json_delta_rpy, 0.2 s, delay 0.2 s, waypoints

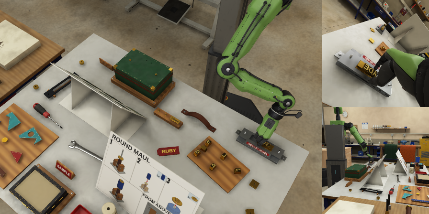R 212 -458 857, -11 1 -99, -20 -98 1, 17, tips 14 25 124, 15 70 126, 6 44 68, -10 42 61. Base. Camera 119 -1312 2150, -25 53 -81, 91 41 -1

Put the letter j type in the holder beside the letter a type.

{"arm": {"position": {"x": -2.3, "y": -4.9, "z": 31.8}, "grip": 0.19, "thumb": {"thumb_x": 0.1, "thumb_y": -0.4, "thumb_z": 0.0}, "index": {"index_x": 0.0, "index_y": 0.4, "index_z": 0.0}, "middle": {"middle_x": 0.0, "middle_y": -0.5, "middle_z": 4.9}, "ring": {"ring_x": 0.0, "ring_y": -1.0, "ring_z": 4.5}}, "base": {"forward": 0.1, "left": 0.0, "turn_left": -0.1}}
